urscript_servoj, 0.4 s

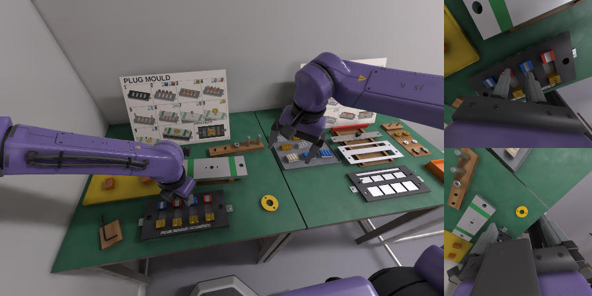R joints 151 58 44 118 87 104 -125, 420 -255 220, 0 0 -100, -65 -76 0, 94. L joints 130 23 49 120 -50 -61 -123, 401 63 75, 5 -5 -100, -59 -81 1, 33. Torso joints 682. Base. Camera 127 -13 596, 66 -11 -74, -17 -99 0
servoj([2.6423, 1.0101, 0.7675, 2.0645, 1.5167, 1.8105, -2.1903]) # right
rq_move(0) # right
servoj([2.2759, 0.4046, 0.8554, 2.0976, -0.8808, -1.0681, -2.1430]) # left
rq_move(164) # left
set_torso([0.682])
set_base([0.000, 0.000, 0.0000])

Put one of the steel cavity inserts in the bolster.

servoj([2.6434, 1.0096, 0.7677, 2.0637, 1.5170, 1.8120, -2.1915]) # right
servoj([2.3718, 0.3959, 0.6683, 2.0094, -0.7681, -1.0285, -1.6923]) # left
set_base([0.000, 0.000, -0.0003])
